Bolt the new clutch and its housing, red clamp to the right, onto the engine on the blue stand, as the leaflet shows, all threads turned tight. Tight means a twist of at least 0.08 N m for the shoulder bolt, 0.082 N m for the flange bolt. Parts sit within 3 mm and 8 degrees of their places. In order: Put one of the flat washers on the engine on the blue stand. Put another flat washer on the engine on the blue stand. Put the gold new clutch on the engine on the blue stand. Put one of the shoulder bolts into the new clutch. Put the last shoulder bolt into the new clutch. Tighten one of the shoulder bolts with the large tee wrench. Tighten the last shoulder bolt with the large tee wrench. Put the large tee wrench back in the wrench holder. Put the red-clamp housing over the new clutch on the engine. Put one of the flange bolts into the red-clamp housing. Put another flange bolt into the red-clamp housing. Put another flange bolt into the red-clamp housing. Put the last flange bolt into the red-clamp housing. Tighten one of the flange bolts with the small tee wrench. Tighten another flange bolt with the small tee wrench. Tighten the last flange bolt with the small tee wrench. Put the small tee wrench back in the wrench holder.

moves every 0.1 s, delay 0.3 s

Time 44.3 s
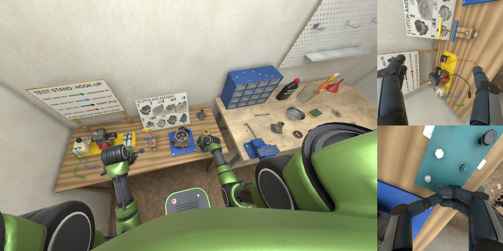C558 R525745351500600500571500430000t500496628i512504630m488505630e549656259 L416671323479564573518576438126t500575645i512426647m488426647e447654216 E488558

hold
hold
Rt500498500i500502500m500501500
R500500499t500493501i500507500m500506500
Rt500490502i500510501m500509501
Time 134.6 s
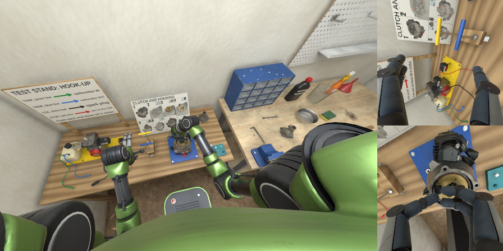C558 R480696346495600501600505495003t500489630i512511632m488507630e542655270 L416671323479564573518576438126t500575645i512426647m488426647e447654216 E488558

R500499497
R500500496
R500499496
hold
R500496498
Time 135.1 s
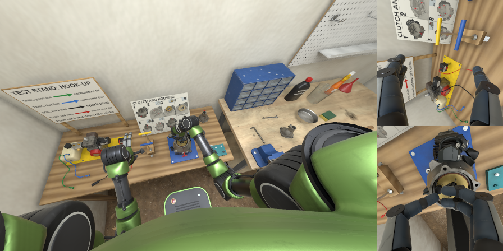C558 R480696345495600501600505495003t500489630i512511632m488507630e543655270 L416671323479564574518576438126t500575645i512426647m488426647e447654216 E488558

R501494498
R501493499
R501494499
hold
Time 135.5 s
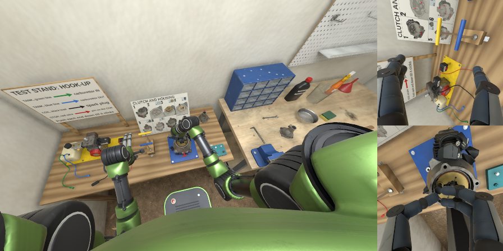C558 R480695345495600501600505495003t500489630i512511632m488507630e543655269 L416671323479564573518576438126t500575645i512426647m488426647e447654216 E488558

hold
hold
R500500500
R500501501
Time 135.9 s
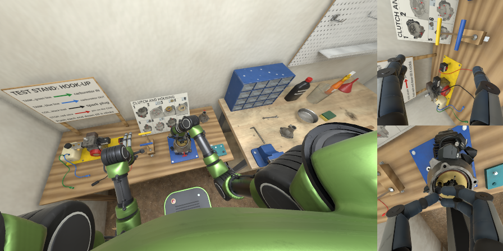C558 R480694345495600501600505495003t500489630i512510632m488507630e543655270 L416671323479564573518576438126t500575645i512426647m488426647e447654216 E488558

R500502502500500501500
R501503502
hold
R501502500
hold
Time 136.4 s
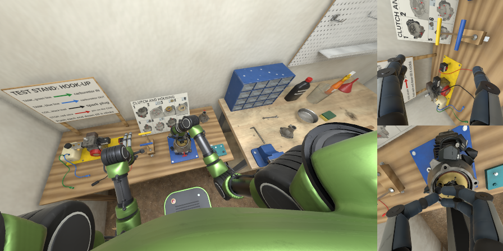C558 R480694345495600501600505495003t500489630i512510632m488507630e543655270 L416671323479564573518576438126t500575645i512426647m488426647e447654216 E488558

R500502499
R500502499
hold
hold
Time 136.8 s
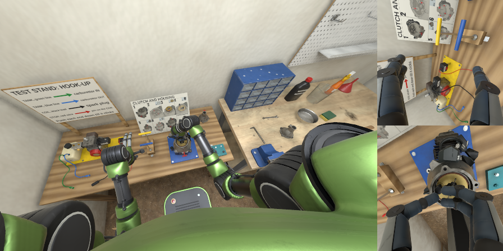C558 R480695346494600501600506494003t500489630i512510632m488507630e543655270 L416671323479564573518576438126t500575645i512426647m488426647e447654216 E488558

R501500499
hold
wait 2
R500499498
R500499497
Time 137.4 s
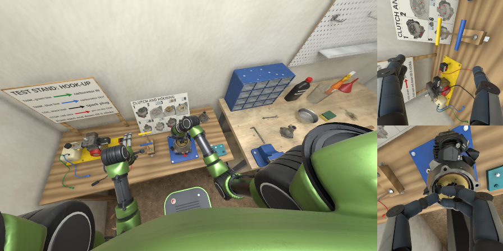C558 R480696346494600501600506495003t500489630i512510632m488507630e543655270 L416671323479564573518576438126t500575645i512426647m488426647e447654216 E488558

hold
R500499496
hold
R501496497
R501494499
R501493499
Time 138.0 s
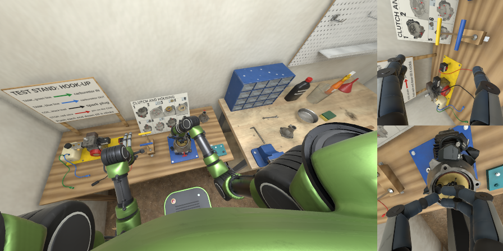C558 R480696345494600501600506494003t500489630i512510632m488507630e543655270 L416671323479564573518576438126t500575645i512426647m488426647e447654216 E488558

R500494500
hold
hold
hold
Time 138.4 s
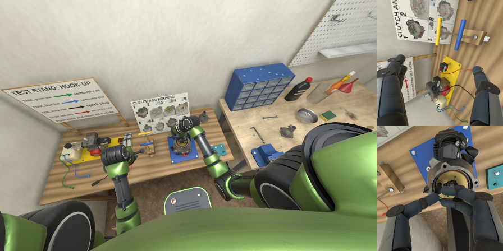C558 R480694345494600501600506495003t500489630i512510632m488507630e543655269 L416671323479564573518576438126t500575645i512426647m488426647e447654216 E488558

R501500499
R501501500500500501500
R501503501
R501503501
R501503501500500501500
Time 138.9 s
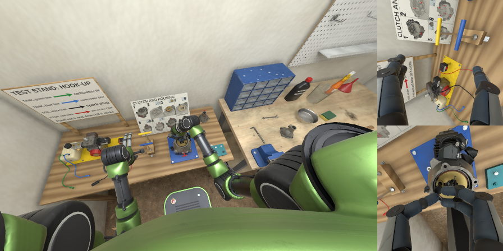C558 R480694345494600501600506495003t500489630i512510632m488507630e543655270 L416671323479564573518576438126t500575645i512426647m488426647e447654216 E488558

hold
R501502500
R501502499
hold
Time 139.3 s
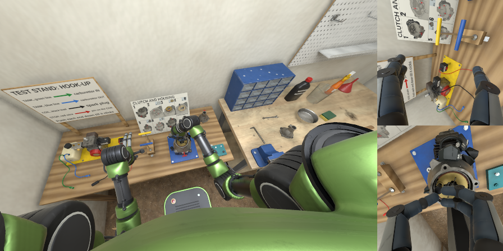C558 R480695345493600500600507495003t500489630i512510632m488507630e543655270 L416671323479564573518576438126t500575645i512426647m488426647e447654216 E488558

R500501499
hold
hold
hold
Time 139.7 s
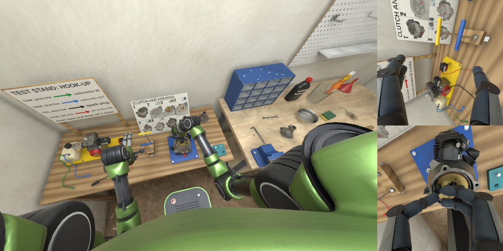C558 R480696346493600500600507495003t500489630i512510632m488507630e543655270 L416671323479564573518576438126t500575645i512426647m488426647e447654216 E488558

hold
R501500498
R501500497
hold
R500498497
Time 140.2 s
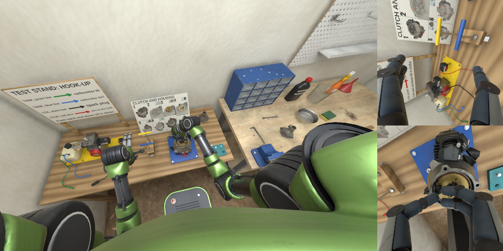C558 R480696346493600500600507495002t500489630i512510632m488507630e543655270 L416671323479564573518576438126t500575645i512426647m488426647e447654216 E488558

R500497497
R500496497
R501494498
R501494499
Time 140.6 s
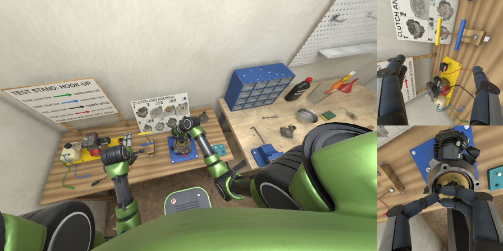C558 R480696345493600500600507494002t500489630i512510632m488507630e543655269 L416671323479564573518576438126t500575645i512426647m488426647e447654216 E488558

R501495500
hold
R500498499
hold
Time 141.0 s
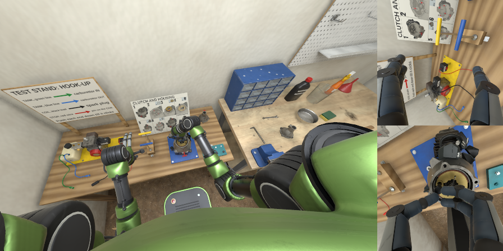C558 R480694345493600500600507495003t500489630i512510632m488507630e543655269 L416671323479564573518576438126t500575645i512426647m488426647e447654216 E488558

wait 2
R501500500
R501501501
R501502501
R501503501
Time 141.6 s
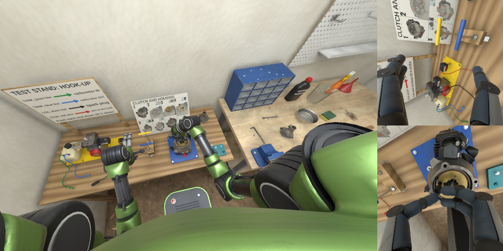C558 R480694345493600500600507495003t500489630i512510632m488507630e543655269 L416671323479564573518576438126t500575645i512426647m488426647e447654216 E488558

hold
R500502500
R500501500
R500502500
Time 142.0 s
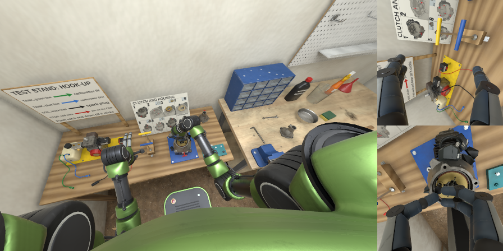C558 R480695345493600500600507495003t500489630i512510632m488507630e543655269 L416671323479564573518576438126t500575645i512426647m488426647e447654216 E488558

hold
R501502499
hold
hold
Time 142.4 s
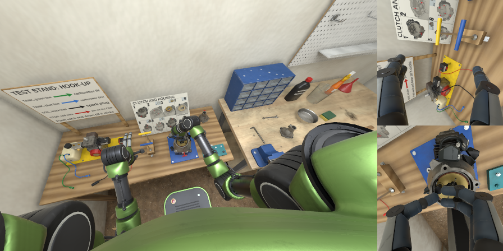C558 R480695345493600500600507495003t500489630i512510632m488507630e543655270 L416671323479564573518576438126t500575645i512426647m488426647e447654216 E488558

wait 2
R500499498
hold
R500499497
R500499497
R501498497
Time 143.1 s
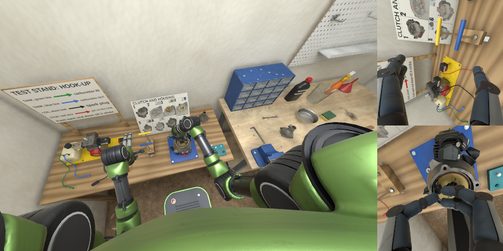C558 R480696345493600500600507495003t500489630i512510632m488507630e543655269 L416671323479564573518576438126t500575645i512426647m488426647e447654216 E488558

R501496497
R501494498
R500494499
R500494500
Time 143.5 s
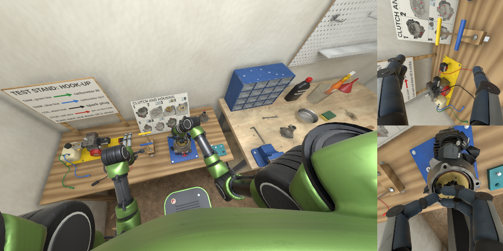C558 R480695345493600500600507495003t500489630i512510632m488507630e543655269 L416671323479564573518576438126t500575645i512426647m488426647e447654216 E488558

hold
hold
hold
hold
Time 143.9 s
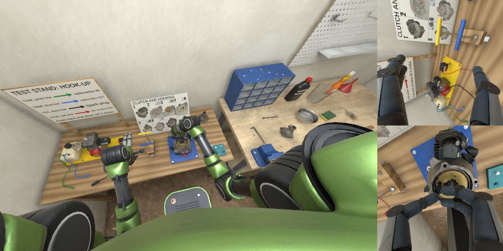C558 R480694345493600500600507495003t500489630i512510632m488507630e543655269 L416671323479564573518576438126t500575645i512426647m488426647e447654216 E488558

R501500499500500501500
R501501500
R501503501
R501504501
R500503501
hold
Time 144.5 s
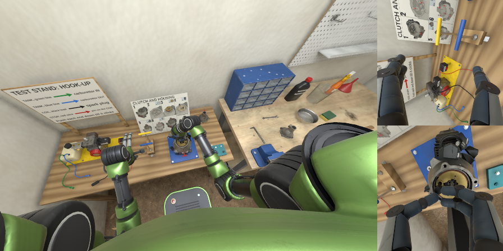C558 R480694345492600500600508495003t500489630i512510632m488507630e543655269 L416671323479564574518576438126t500575645i512426647m488426647e447654216 E488558

R500501500
R501502499
R501502499
hold
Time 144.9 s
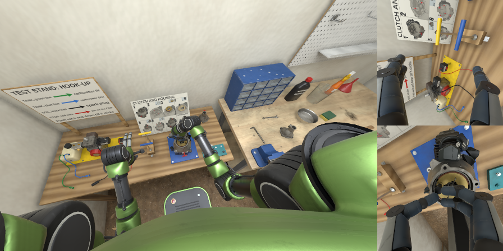C558 R480695345492600500600508494003t500489630i512510632m488507630e543655269 L416671323479564573518576438126t500575645i512426647m488426647e447654216 E488558

hold
R500500499
hold
hold
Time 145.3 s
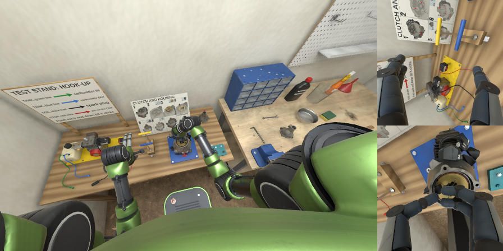C558 R480696345492600500600508495003t500489630i512510632m488507630e543655269 L416671323479564573518576438126t500575645i512426647m488426647e447654216 E488558

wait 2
R501499498
hold
R501499497
R500499496
R500498496
R500496497
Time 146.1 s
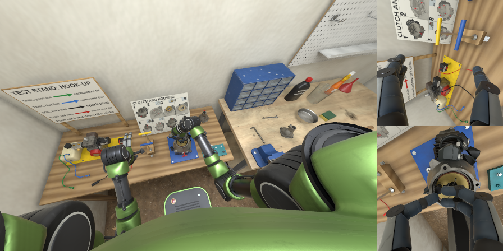C558 R480696345492600500600508495003t500489630i512510632m488507630e543655269 L416671323479564573518576438126t500575645i512426647m488426647e447654216 E488558

R501494499
R501494500
R501495500
hold
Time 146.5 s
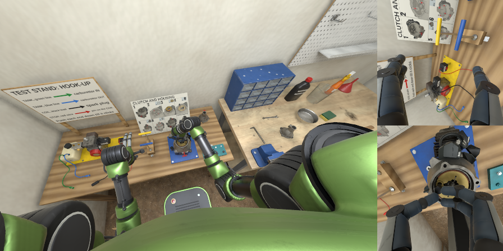C558 R480695344492600500600508494003t500489630i512510632m488507630e543655269 L416671323479564573518576438126t500575645i512426647m488426647e447654216 E488558

R500498499
hold
hold
R500499500501501500500
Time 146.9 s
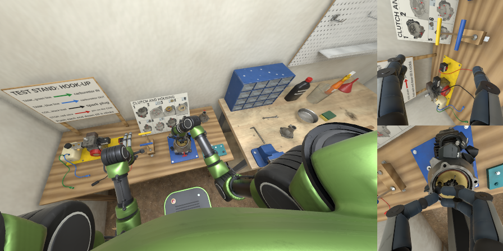C558 R480694344492600500600508495003t500489630i512510632m488507630e543655269 L416671323479564573518576438126t500575645i512426647m488426647e447654216 E488558

R501499500503501500500
R501499500504501500500
R501500499504500500500
hold
R500499499
hold
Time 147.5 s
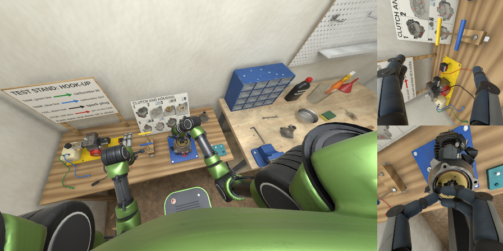C558 R480693345492600503599508494003t500489630i512510632m488507630e544655268 L416671323479564573518576438126t500575645i512426647m488426647e447654216 E488558

hold
hold
R500501499503500500500
R500503498506500500500
R500504498
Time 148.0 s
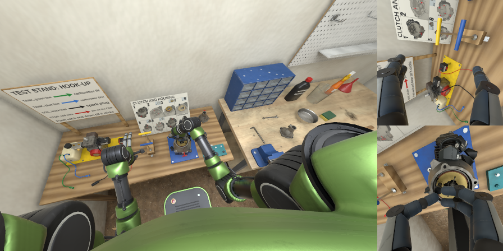C558 R480694345492600505599508494003t500489630i512510632m488507630e544655267 L416671323479564573518576438126t500575645i512426647m488426647e447654216 E488558

R501504498
R501503499
R501503499t500504498i500496498
R500503499
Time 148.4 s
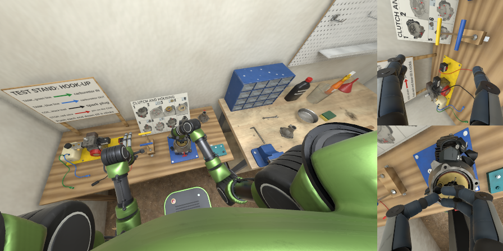C558 R480695345492599510600508495003t500489630i512510632m488507630e545656265 L416671323479564574518576438126t500575645i512426647m488426647e447654216 E488558

hold
hold
hold
R501500499502500501500
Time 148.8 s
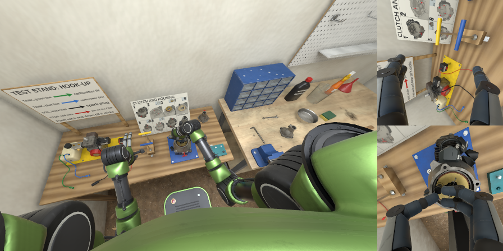C558 R480696345492599510600508495003t500489630i512510632m488507630e545656265 L416671323479564573518576438126t500575645i512426647m488426647e447654216 E488558

R501501499504500501500
R501502499
R500503499
R500503499
R500503499
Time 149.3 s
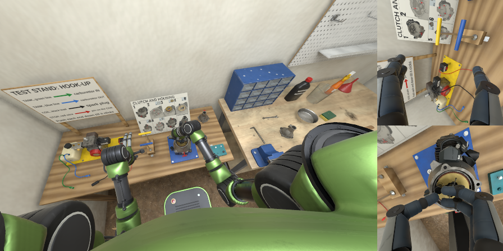C558 R480696345492599512599509495003t500489630i512510632m488507630e546656264 L416671323479564573518576438126t500575645i512426647m488426647e447654216 E488558

R501502499
R501502499
hold
hold
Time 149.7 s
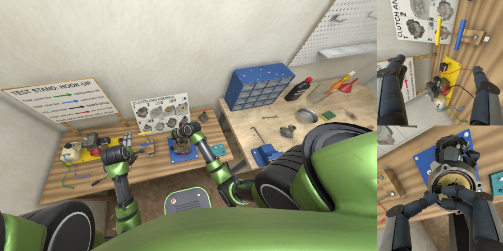C558 R480697345491599513599509495003t500489630i512510632m488507630e546656263 L416671323479564573518576438126t500575645i512426647m488426647e447654216 E488558

R500499499
R500498499
R500496499
hold
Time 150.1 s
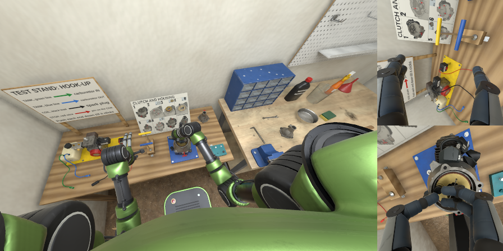C558 R480698345491599513599509495003t500489630i512510632m488507630e546656263 L416671323479564574518577438126t500575645i512426647m488426647e447654216 E488558

R501496499
hold
hold
hold
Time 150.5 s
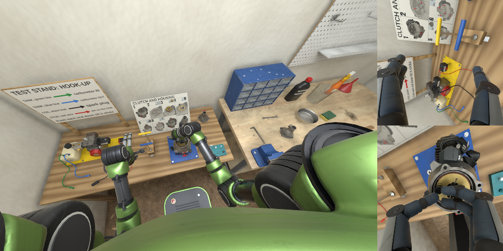C558 R480697345491599513599509495003t500489630i512511632m488507630e546656263 L416671323479564573518576438126t500575645i512426647m488426647e447654216 E488558

R499500499501501497500
R499500499502501495500
hold
R500501498
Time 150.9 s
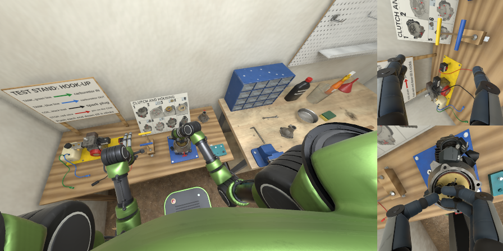C558 R480697345491599513599509495003t500489630i512511632m488507630e546656263 L416671323479564574518576438126t500575645i512426647m488426647e447654216 E488558

R500502499500500499500
R500503499
R500502499
R501501499
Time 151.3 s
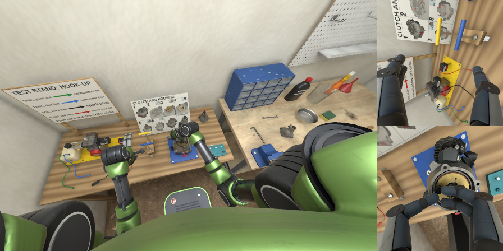C558 R480697345496599515600505494003t500489630i512511632m488507630e546656263 L416671323479564573518576438126t500575645i512426647m488426647e447654216 E488558

R501501499
hold
hold
R501499499
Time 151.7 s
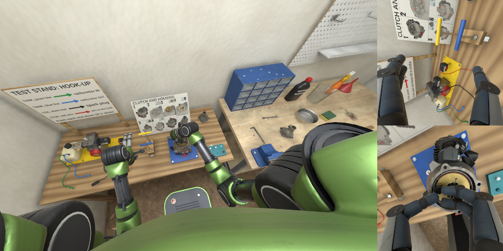C558 R480698345496599515600505494003t500489630i512511632m488507630e546656264 L416671323479564574518576438126t500575645i512426647m488426647e447654216 E488558

R501498499
R500497499
R500496499
R500496499
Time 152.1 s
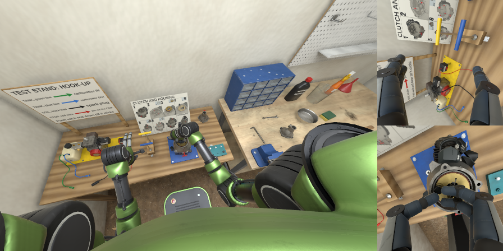C558 R480698345496599515600505494003t500490630i512511632m488507630e546656264 L416671323479564573518576438126t500575645i512426647m488426647e447654216 E488558

hold
hold
hold
R501499499501500498500
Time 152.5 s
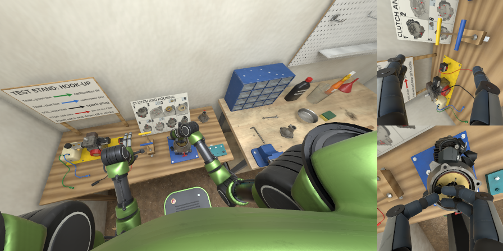C558 R480697344496599515600505494003t500490630i512511632m488507630e546656264 L416671323479564573518576438126t500575645i512426647m488426647e447654216 E488558

R501500499501500496500
R501501499501500496500
R500502499
R500502499
R500502499
